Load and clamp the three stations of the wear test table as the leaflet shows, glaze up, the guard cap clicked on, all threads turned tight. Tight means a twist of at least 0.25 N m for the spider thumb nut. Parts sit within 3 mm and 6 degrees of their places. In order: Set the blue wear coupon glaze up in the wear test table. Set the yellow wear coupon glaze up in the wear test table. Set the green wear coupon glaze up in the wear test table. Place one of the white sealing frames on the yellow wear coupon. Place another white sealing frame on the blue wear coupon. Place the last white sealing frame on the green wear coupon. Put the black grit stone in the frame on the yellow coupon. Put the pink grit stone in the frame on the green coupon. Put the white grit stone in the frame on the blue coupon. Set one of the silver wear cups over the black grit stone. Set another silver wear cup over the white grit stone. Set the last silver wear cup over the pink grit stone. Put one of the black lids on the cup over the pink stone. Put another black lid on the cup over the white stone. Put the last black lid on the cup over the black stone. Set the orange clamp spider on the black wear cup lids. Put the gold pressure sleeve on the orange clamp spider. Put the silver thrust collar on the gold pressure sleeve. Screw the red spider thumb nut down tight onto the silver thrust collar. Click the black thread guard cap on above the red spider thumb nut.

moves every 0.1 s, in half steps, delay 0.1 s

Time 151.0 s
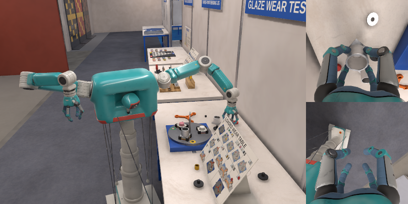C523 R390643546500600500402500519044t500471623i529500623m500529623r471500623e325600577 L623706639500600500438500422042t500528622i528500622m500472621r472500622e585613687

L425450460500500500500
L435462464
L449474474500500500500
L463480480
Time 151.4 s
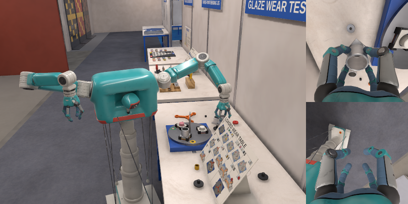C523 R390643546500600500402500519044t500471623i529500623m500529623r471500623e325600577 L607695630500600500438500422042t500528622i528500622m500472621r472500622e582609690

L479488489
hold
hold
hold
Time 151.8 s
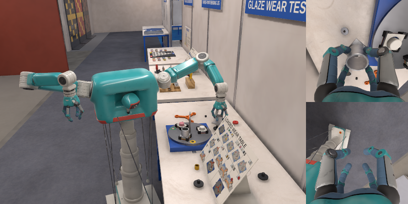C523 R390643546500600500402500519044t500471623i529500623m500529623r471500623e325600577 L602692627500600500438500422042t500528622i528500622m500472621r472500622e582608690

hold
B500500501
B499500507
B499500520
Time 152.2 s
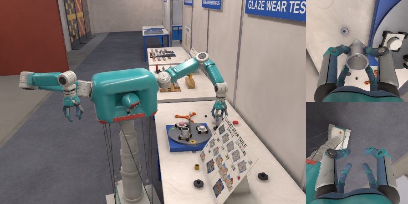C523 R390643546500600500402500519044t500471623i529500623m500529623r471500623e325600577 L602693627500600500438500422042t500528622i528500622m500472621r472500622e582609690

B498500535
R501498502 L500496506 B497501548
B496502559
R502498499 L501498502 B495503568
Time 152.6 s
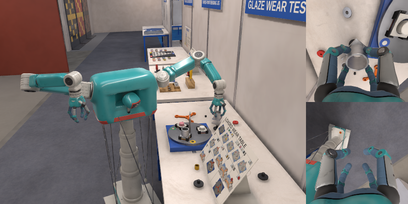C523 R400643542500600500400500509044t500471623i529500623m500529623r471500623e331600567 L603692645500600500446500416042t500528622i528500622m500472621r472500622e577608702

B495504574
L499496503 B496506577
R503498501 B495508577
B495509575
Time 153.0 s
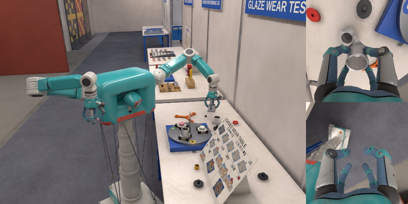C523 R421643537500600500401500489044t500471623i529500623m500529623r471500623e348600548 L599693679500600500464500407042t500528622i528500622m500472621r472500622e563608729

B497511571
B498513562
B499514547
R498498499 B500515533
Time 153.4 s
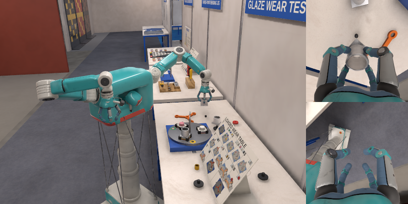C523 R441643536500600500404500471044t500471623i529500623m500529623r471500623e367600534 L591693707500600500481500402042t500528622i528500622m500472621r472500622e545608751

L500496498 B500516516
R496498499 L501498494
L500496500
L498496502
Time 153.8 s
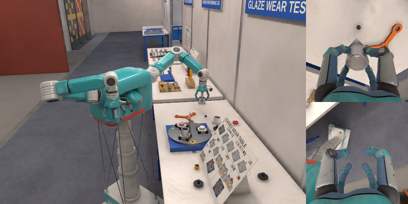C523 R446643535500600500406500467044t500471623i529500623m500529623r471500623e374600529 L588693713500600500486500401042t500528622i528500622m500472621r472500622e539609757

hold
hold
hold
L494492471 B500500500
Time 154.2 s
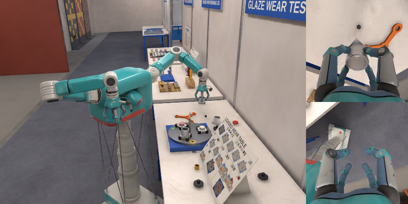C523 R445643536500600500406500467044t500471623i529500623m500529623r471500623e374600529 L588693713500600500486500401042t500528622i528500622m500472621r472500622e539608757

L489488437500498500500
L484486407500494500500
L482486387500494500500
L480486377500494498500
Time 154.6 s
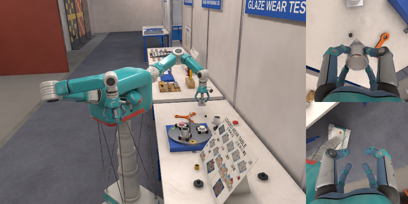C523 R445643536500600500406500467044t500471623i529500623m500529623r471500623e374600529 L586691697499600500488500401042t500528622i528500622m500472621r472500622e544612754

L479488374500492498500
L479492372500492500500
L479494372500490500500e559536412
L479496372500490498500
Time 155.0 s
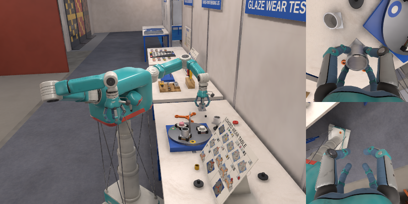C523 R445643536500600500406500467044t500471623i529500623m500529623r471500623e374600529 L581689670500600500494500400042t500528622i528500622m500472621r472500622e557621740

L477498372500492498500
L477502374498492500500
L480504376498492500500
L480508386500494498500
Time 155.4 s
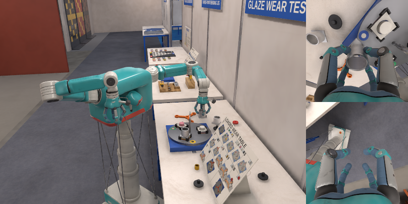C523 R445643536500600500406500467044t500471623i529500623m500529623r471500623e374600529 L577690641500600500500500400042t500528622i528500622m500472621r472500622e567628716

L481510400500496498500
L486512423
L489510449498498500500
L495504475
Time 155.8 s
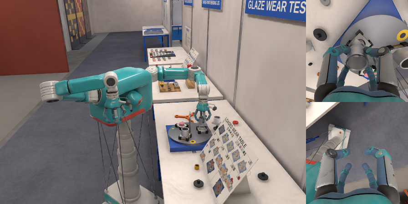C523 R445643535500600500406500467044t500471623i529500623m500529623r471500623e374600529 L573693622500600500503500400042t500528622i528500622m500472621r472500622e569633695

hold
hold
hold
hold
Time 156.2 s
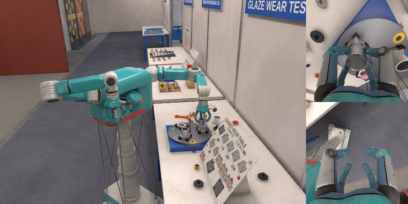C523 R445643536500600500406500467044t500471623i529500623m500529623r471500623e374600529 L573693619500600500504500400042t500528622i528500622m500472621r472500622e569634692

hold
L498496502
hold
L498496502
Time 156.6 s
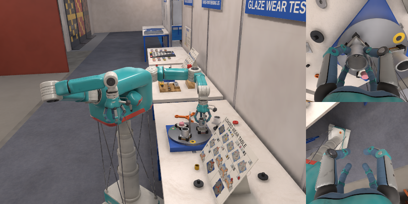C523 R445643535500600500406500467044t500471623i529500623m500529623r471500623e374600529 L573693620500600500504500400042t500528622i528500622m500472621r472500622e569634692

hold
hold
L499500504500502500500
L499502506500504500500
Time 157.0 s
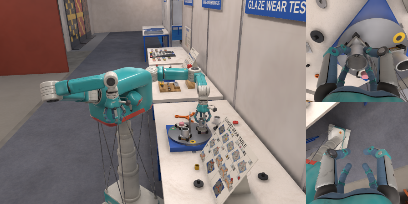C523 R445643535500600500406500467044t500471623i529500623m500529623r471500623e374600529 L573693620500600500504500400042t500528622i528500622m500472621r472500622e569634692

L501504506500504500500
L501504504500504500500
L498506502
L498506502
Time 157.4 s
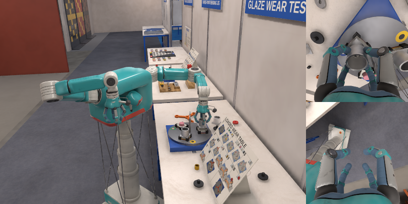C523 R445643535500600500406500467044t500471623i529500623m500529623r471500623e374600529 L573695621500600500501500400042t500528622i528500622m500472621r472500622e569635693

L498508500
L498508500
L498508500
L498506502
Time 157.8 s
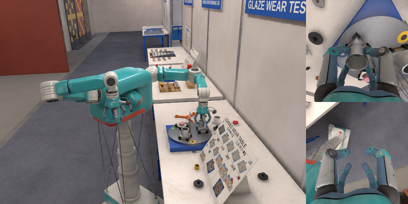C523 R445643535500600500406500467044t500471623i529500623m500529623r471500623e374600529 L573697621500600500501500400042t500528622i528500622m500472621r472500622e569636693

L498506502
L498506500
L498504500
L500502500
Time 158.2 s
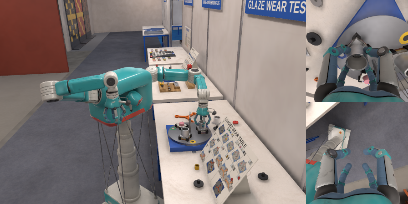C523 R445643536500600500406500467044t500471623i529500623m500529623r471500623e374600529 L573699621500600500501500400042t500528622i528500622m500472621r472500622e569637693

L500502502
L498504502i472501486m500525489r528501486
L498502500
hold
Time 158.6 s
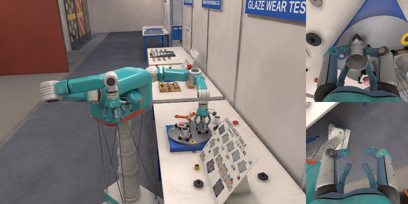C523 R445643536500600500406500467044t500471623i529500623m500529623r471500623e374600529 L573701621500600500501500400042t500528622i528500622m500472621r472500622e569638693

hold
Lt500490496i485500494m500514495r515500494
Lt500500501i499500500m500501500r501500500
Lt500501500i501500500m500499500r499500500
Lt500502500i502500500m500498500r498500500
L498500502t500503499i503500500m500497500r497500500
Lt500504500i503500500m500497500r497500500
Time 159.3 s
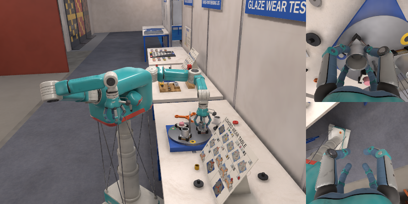C523 R445643536500600500406500467044t500471623i529500623m500529623r471500623e374600529 L573700621500600500501500400047t500531622i530500622m500470622r470500622e569638693

Lt500503500m500497500r497500500
Li503500500m500497500r497500500
Lt500502501i503500501m500497501r497500501
Lt500502501i503500501m500497501
L498482500r498500501
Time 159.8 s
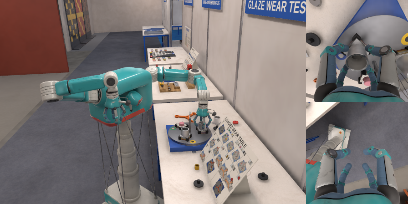C523 R445643536500600500406500467044t500471623i529500623m500529623r471500623e374600529 L573701621500600500501500400055t500535622i534500623m500466622r465500622e569638693

L498454500t500501500
L512442520500494500500t500503500i503500500m500497500r497500500
L539454557500482500500e503466553
L558476588500470500500
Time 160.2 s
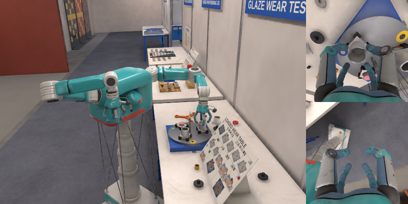C523 R445643535500600500406500467044t500471623i529500623m500529623r471500623e374600529 L574693622500600500502500400060t500537623i536500623m500464623r463500623e569634695

L566494600500462500500
L569506602500458500500
L569514602502456500500
L567522602502454500500
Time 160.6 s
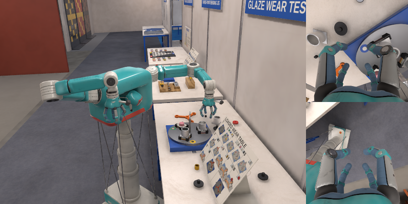C523 R445643536500600500406500467044t500471623i529500623m500529623r471500623e374600529 L588692642500600500529500404063t500539623i538500623m500462623r461500623e568630712

L566528600500456500500
L563532593500460498500
L554536582500468498500
L542536565500476500500
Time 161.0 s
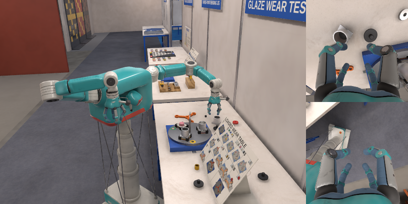C523 R445643536500600500406500467044t500471623i529500623m500529623r471500623e374600529 L603698664500600500558500419064t500539623i538500623m500462623r461500623e565631724

L528530545500484500500
L516520527502492500500
L507508513502496500500
L500500502
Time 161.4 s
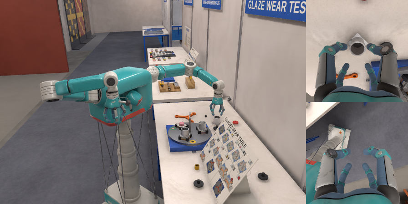C523 R445643536500600500406500467044t500471623i529500623m500529623r471500623e374600529 L610705674500600500568500427064t500539623i538500623m500462623r461500623e564633728

hold
hold
hold
hold
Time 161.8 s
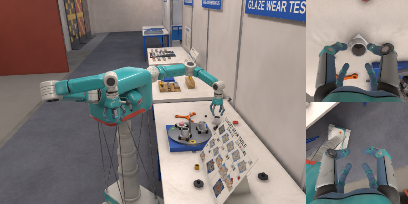C523 R445643536500600500406500467044t500471623i529500623m500529623r471500623e374600529 L610705675500600500569500428064t500539623i538500623m500462623r461500623e564633728

L500496498
hold
hold
L498498500
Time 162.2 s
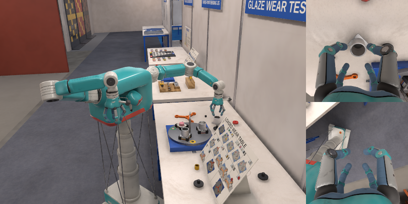C523 R445643536500600500406500467044t500471623i529500623m500529623r471500623e374600529 L610705674500600500569500428064t500539623i538500623m500462623r461500623e564633727

hold
L498502500
L500522498
L501542496
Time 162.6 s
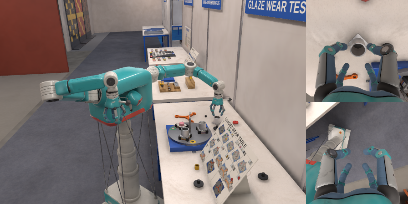C523 R445643536500600500406500467044t500471623i529500623m500529623r471500623e374600529 L610706674500600500569500428064t500539623i538500623m500462623r461500623e564633727

L502542498
L500534500
L498524500
L498518502t500496500i495500500m500504500r504500500
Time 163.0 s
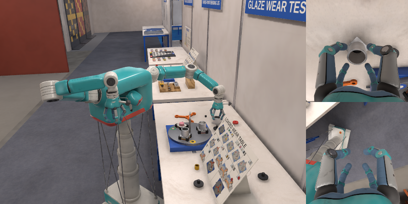C523 R445643536500600500406500467044t500471623i529500623m500529623r471500623e374600529 L610714673500600500569501428064t500539623i538500623m500462623r461500623e565638725

L500512502t500495500m500505500r505500500
L500508500r505500500
Lt500494499i491500498m500508499r508500498
Lt500499500i499500500m500501500r502500500
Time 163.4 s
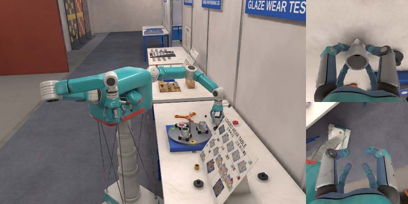C523 R445643536500600500406500467044t500471623i529500623m500529623r471500623e374600529 L611718673500600500569500428056t500535623i534500623m500465623r465500623e565640724

Lt500494499i490500498m500509498r509500498
Lt500487496i481500493m500518494r518500494
Lt500479492i471500487m500528488r528500488
Lt500479491i470500485m500528487r530500486
